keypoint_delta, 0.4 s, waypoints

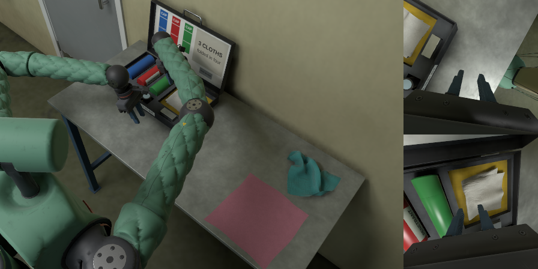R -85 1226 1242, 23 96 -18, 75 -29 -59, 32. L -215 1185 996, 31 94 -14, -40 0 -92, 33. Base. Camera 1317, 3 79 61, 100 -3 0

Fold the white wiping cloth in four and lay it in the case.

R559446443434494535451526555 L526497512487506513468508519 B500500500
